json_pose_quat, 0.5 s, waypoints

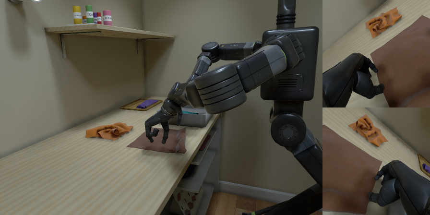R 462 10 841, -1 7 -100, 100 4 0, 22, tips 15 21 124, 15 72 125, 6 44 74, -10 40 66, -21 39 60. L 438 249 843, -1 -7 -100, -100 -4 1, 20, tips 15 -23 124, 15 -72 125, 7 -43 74, -10 -41 66, -21 -39 59. Base. Camera 77 1053 1191, 38 -89 -24, -92 -39 -2
{"right": {"position": [0.462, 0.010, 0.841], "rotation": [0.025, -0.694, -0.719, -0.021], "gripper": 0.022, "thumb": [0.015, 0.021, 0.124], "index": [0.015, 0.072, 0.125], "middle": [0.006, 0.044, 0.074], "ring": [-0.010, 0.040, 0.066], "little": [-0.021, 0.039, 0.060]}, "left": {"position": [0.438, 0.249, 0.843], "rotation": [0.028, 0.720, -0.693, 0.021], "gripper": 0.020, "thumb": [0.015, -0.023, 0.124], "index": [0.015, -0.072, 0.125], "middle": [0.007, -0.043, 0.074], "ring": [-0.010, -0.041, 0.066], "little": [-0.021, -0.039, 0.059]}, "base": [0.000, 0.000, 0.000]}

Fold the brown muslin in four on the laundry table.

{"right": {"position": [0.462, 0.011, 0.812], "little": [-0.021, 0.039, 0.059]}, "left": {"position": [0.437, 0.249, 0.813], "gripper": 0.021, "thumb": [0.015, -0.021, 0.124], "middle": [0.006, -0.043, 0.075], "ring": [-0.009, -0.040, 0.066], "little": [-0.021, -0.039, 0.060]}}
